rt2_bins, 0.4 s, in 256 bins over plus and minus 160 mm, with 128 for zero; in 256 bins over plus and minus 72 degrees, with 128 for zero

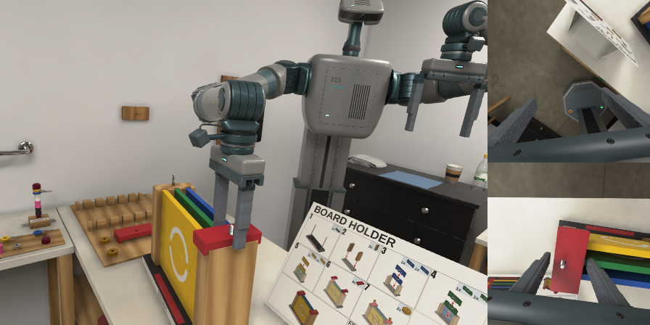R 753 -355 268, 0 0 -100, -82 -57 0, 72. L 504 135 495, 0 0 -100, 0 -100 0, 128. Base. Camera 1304 -317 551, -97 -4 -24, -6 99 10

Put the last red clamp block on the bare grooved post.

0 127 127 151 128 128 128 111 128 128 128 128 128 128 0 128 128 128
